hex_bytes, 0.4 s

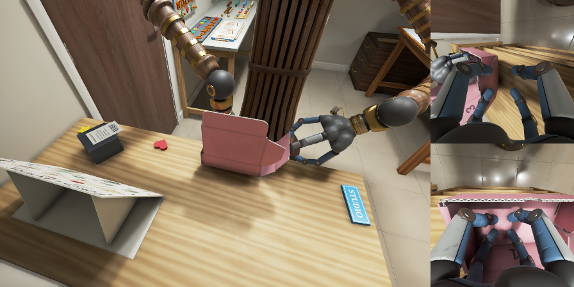R 45 577 505, 11 99 -2, 52 -7 -85, 35, tips 0 -25 174, 29 0 177, 0 30 177, -26 0 175. L 290 520 479, -70 69 18, 65 51 57, 65, tips 0 41 179, 42 0 179, 0 -43 179, -41 0 179. Base. Camera 1396, 0 73 69, 100 0 0

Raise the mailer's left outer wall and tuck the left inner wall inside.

800800800800800800CD180080080080B80081080080380D8008008007F65A98857737A782DAA680080080080080080080C806806800800800800800800
